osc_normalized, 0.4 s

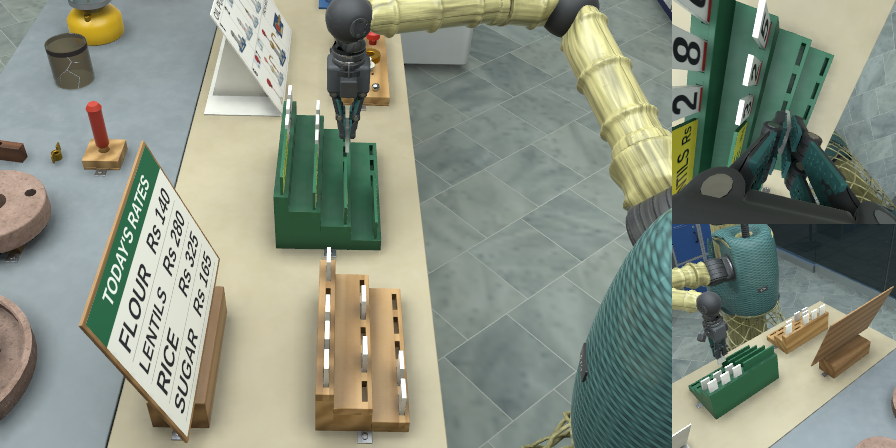R 669 -425 174, -1 0 -100, -98 -20 1, 6. Camera 459 763 1027, 14 -72 -68, -98 -21 2

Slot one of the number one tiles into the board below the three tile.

[0.010, -0.024, -0.237, -0.004, 0.000, 0.000, 0.99]
